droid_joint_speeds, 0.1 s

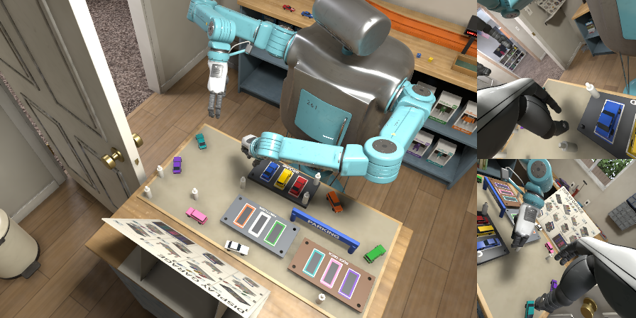R joints 128 76 -89 133 95 -76 35, 403 -250 1110, 0 0 -100, 90 44 0, 80, tips 15 0 124, 21 94 125, 4 94 125. L joints 109 8 -103 83 130 -53 -51, 431 -91 975, -1 0 -100, 37 93 0, 10, tips 15 -29 124, 15 -64 125, 6 -44 72. Torso joints 268. Base. Camera 1009 279 1910, -48 -35 -81, -62 79 2

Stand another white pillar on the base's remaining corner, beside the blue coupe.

[0.00, 0.00, 0.00, 0.00, 0.00, 0.00, 0.00, 0.17, 0.000, 0.000, 0.000, 0.000, 0.000, 0.000, 0.000, 0.000, 0.000, -0.17, -0.17, 0.03, -0.61, 0.02, -0.22, -0.29, 0.90, 0.000, 0.000, 0.000, 0.000, 0.000, 0.000, 0.000, 0.000, 0.000, 0.001, 0.000, 0.000, 0.00]
